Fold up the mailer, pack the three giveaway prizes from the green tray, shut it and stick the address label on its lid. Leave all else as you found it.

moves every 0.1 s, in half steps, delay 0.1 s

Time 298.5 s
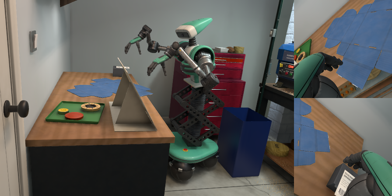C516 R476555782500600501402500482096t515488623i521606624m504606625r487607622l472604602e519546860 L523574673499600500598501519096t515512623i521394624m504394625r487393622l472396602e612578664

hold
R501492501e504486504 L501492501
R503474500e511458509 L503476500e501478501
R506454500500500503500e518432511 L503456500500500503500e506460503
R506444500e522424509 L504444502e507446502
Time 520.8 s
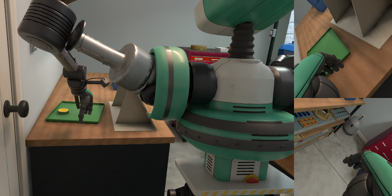C516 R621570525506600503452500588096t515488623i521605625m504606626r487607622l472603603e691527444 L444585490493600501494500400084t515503624i521404625m504403625r487403622l473406607e448498392

L478502539500496503500r500504500
L457504575500492503500t501486501i500508501m500504500r500504500
L443508595500490503500t500498500i500502500m500502500r500502500
L442506599501492504500t500492500i500505500m500503500r500501500l500501500
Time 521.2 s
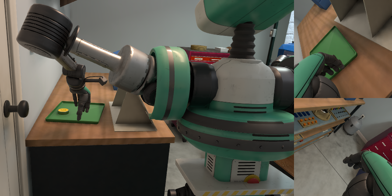C516 R621570525506600503452500588096t515488623i521605625m504606626r487607622l472603603e692527444 L435586505491600500499500400074t515496625i521409626m504406625r487406621l473405607e442506401

L443504598500492506500t501478499i500512500m500508500
L443502598501490507500t500502499i500498500m500502500
L441504595503490506500l500501501
L439506596501490504500
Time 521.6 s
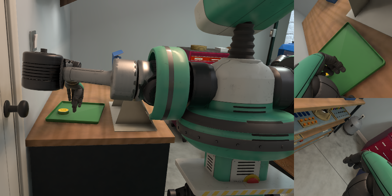C516 R621570525506600503452500588096t515488623i521605625m504606626r487607622l472603603e692527444 L425587523489599499504500400068t515493625i521410626m504409625r487407621l473406607e437536415

L442506599500490506500l500501500
L446506601501490507500t500502500l500499500
L448504600501492507500
L452502593501492507500l500499500
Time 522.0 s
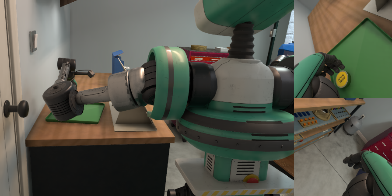C516 R621570525506600503452500588096t515488623i521605625m504606626r487607622l472603603e691527444 L413589542487599498511499401076t515499624i521408625m504408625r487407621l472406607e445554440

L469498561
L488498525
hold
hold
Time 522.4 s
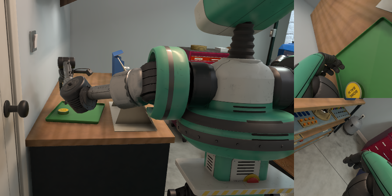C516 R621570525506600503452500588096t515488623i521605625m504606626r487607622l472603603e692527444 L409589550485599498514500401076t515499624i521408625m504408625r487407621l473406608e450553451

hold
hold
L483518496t500499500i500501500m500501500r500501500
L468538492
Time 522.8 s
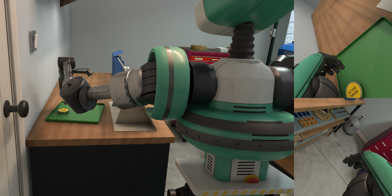C516 R621570525506600503452500588096t515488623i521605625m504606626r487607622l472603603e692527444 L408590550484599498514500401076t515499624i521408625m504408625r487407621l473406608e450553451

L472552490
L487554495
L497548500
L500534500
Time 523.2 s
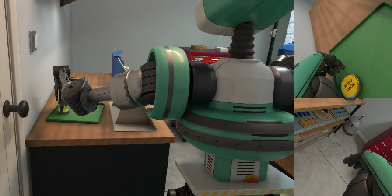C516 R621570525506600503452500588096t515488623i521605625m504606626r487607622l472603603e692527444 L404601549485599498514500401074t515498624i521408625m504409625r487408621l473406608e451555451

L500518500
hold
hold
Lt500496500i500503500m500503500r500503500l500502501
Lt500494500i500505500m500505500r500505500l500504502
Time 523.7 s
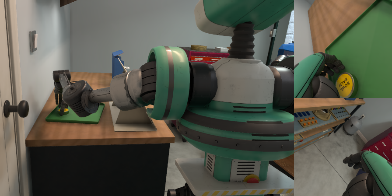C516 R621570525506600503452500588096t515488623i521605625m504606626r487607622l472603603e692527444 L404604549484599498514500401073t515497624i521409625m504409625r487408621l473407608e451556452

Lt500494500i500505500m500505500r500505500l500504501
Lt500494500i500505500m500505500r500505500l500505501
Lt500495500i500505500m500505500r500505500l500505500
Lt500495500i500505500m500505500r500505500l500505500
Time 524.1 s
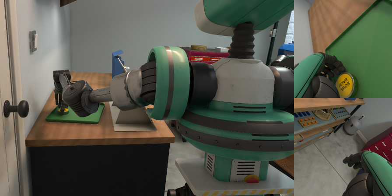C516 R621570525506600503452500588096t515488623i521605625m504606626r487607622l472603603e692527444 L404604549484599498514500401059t515490624i521416625m504416625r488415621l473414609e451556452

Lt500496500i500505500m500505500r500505500l500505500
Lt500496500i500505500m500505500r500505500l500505500
Lt500496500i500505500m500505500r500505500l500505500
Lt500501500i500501500m500505500r500505500l500505500
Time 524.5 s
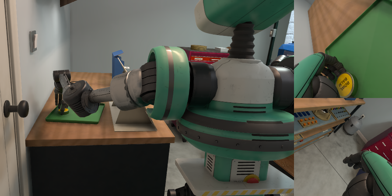C516 R621570525506600503452500588096t515488623i521605625m504606626r487607622l472603603e692527444 L404604549484599498514500401050t515486624i521421625m504422625r488421621l473420609e451556452

Lt500499500m499500500r500506500l500504500
Lt501485498i500507499m500502499l500503500
Lt502471494i500514497m500505498
Lt503464490i499519496m500510497
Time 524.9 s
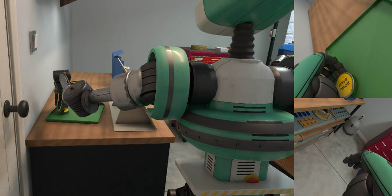C516 R621570525506600503452500588096t515488623i521605625m504606626r487607622l472603603e692527444 L404604549484599498514500401047t515484624i521421625m504422625r488427622l473424609e451556452

Lt502467491i499520496
Lt502466490i499522495m500513497r500502500l500502500
Lm501513497
L500498500
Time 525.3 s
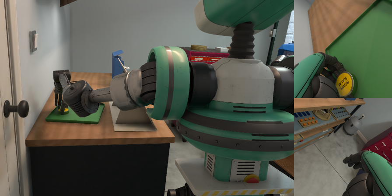C516 R621570525506600503452500588096t515488623i521605625m504606626r487607622l472603603e692527444 L404604549484599498514500401046t515483624i521421625m504422625r488429621l472426609e451556452

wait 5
L501498499
hold
hold
hold
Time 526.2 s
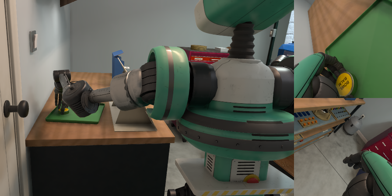C516 R621570525506600503452500588096t515488623i521605625m504606626r487607622l472603603e692527444 L404603549484599498514500401046t515483624i521421625m504422625r488429621l472426609e451556451

L499494499
L501486499
L504468496
L510452491
L525438474e471486453
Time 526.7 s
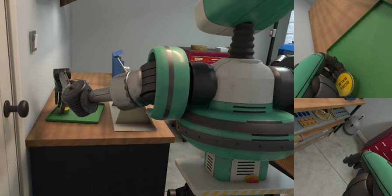C516 R621570526506600503452500588096t515488623i521605625m504606626r487607622l472603603e692527444 L405598548484599498514500401046t515483624i521421625m504422625r488429621l472426609e450555449

L544436457
L555440442
L558450442
L538470462
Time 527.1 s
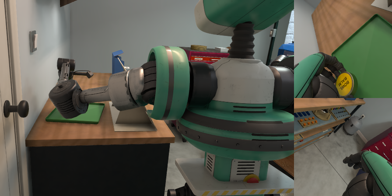C516 R621570525506600503452500588096t515488623i521605625m504606626r487607622l472603603e691527444 L413587539484599498514501401046t515483624i521421625m504422625r488429621l472426609e442552434

hold
hold
hold
hold
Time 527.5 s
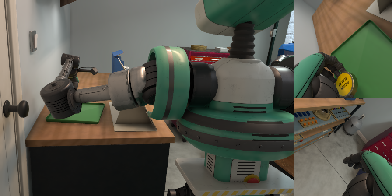C516 R621570525506600503452500588096t515488623i521605625m504606626r487607622l472603603e692527444 L417584536484599498513500401046t515483624i521421625m504422625r488429621l472426609e441551432

L500498497
L512498481500504500500
L532500452500510500500
L550502430500514500500
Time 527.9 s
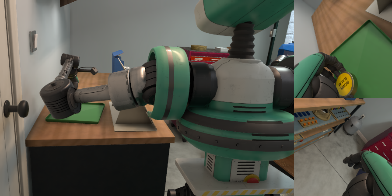C516 R621570526506600503452500588096t515488623i521605625m504606626r487607622l472603603e692527444 L419584534484599498511500401046t515483624i521421625m504422625r488429621l472426609e440548426

L557500420500516500500
Re500502500 L560500421499518499500e489348420
L563500423499518499500e508332438
L559502422499516499500e523356449
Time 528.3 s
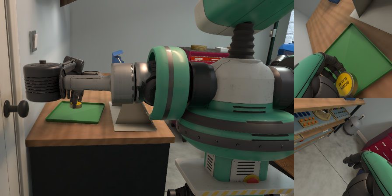C516 R621570525506600503452500588096t515488623i521605625m504606626r487607622l472603603e691527444 L432585516483599501498500400046t515483624i521421625m504422625r488429621l472426609e437521409

L557502420499516499500
L557500420500518497500
L557502420500518497500
L544500438499512499500
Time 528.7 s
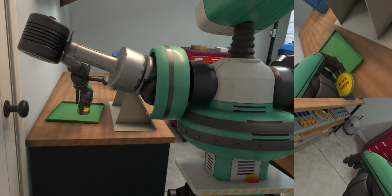C516 R621570525506600503452500588096t515488623i521605625m504606626r487607622l472603603e692527444 L444585500484599503486500401046t515483624i521421625m504422625r488429621l472426609e444501399

L523500468499506499500
Lt504466490i499522496
hold
hold
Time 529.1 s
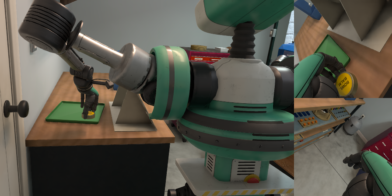C516 R621570525506600503452500588096t515488623i521605625m504606626r487607622l472603603e692527444 L447585496484599503483500401046t515483624i521421625m504422625r488429621l472426609e446499397

hold
hold
B500497503
B501493509
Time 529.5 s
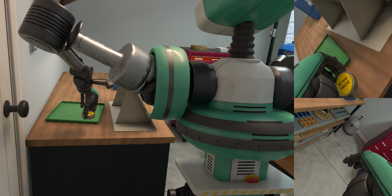C516 R621570525506600503452500588096t515488623i521605625m504606626r487607622l472603603e692527444 L446585496485599503483500401046t516483624i521421625m504422625r488429621l472426609e446499397

B502487517
B502482524
B503477530
B504472536
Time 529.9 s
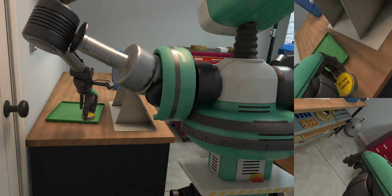C516 R620570530506600503448500585096t515488623i521605625m504606626r487607622l472603603e696527454 L447585491485599502488500401046t516483624i521421625m504422625r488429621l472426609e454499391

B505467543
B505462549
B506458555
B507454560
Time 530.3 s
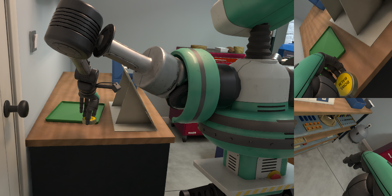C516 R618570542505600504436500576096t515488623i521605625m504606626r487607622l472603603e704527476 L453585478484599499503500400046t516483624i521421625m504422625r488429621l472426609e473499381

B509451565
B509447569
B510444574
B510441578
